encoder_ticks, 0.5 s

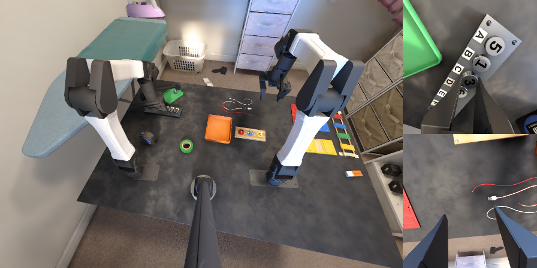R joints 0 25 73 82 90 2, 399 -296 867, 1 1 -100, 3 100 1, 75. L joints 6 15 107 58 90 110, 398 223 777, 1 0 -100, -97 -24 -1, 24. Camera -94 3 1368, 50 3 -87, 5 -100 0
2050,2328,2880,2978,3067,2072,75,2116,2218,3266,2704,3073,3298,24

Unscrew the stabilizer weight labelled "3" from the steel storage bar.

2050,2328,2880,2978,3067,2072,75,2116,2216,3251,2712,3072,3268,41
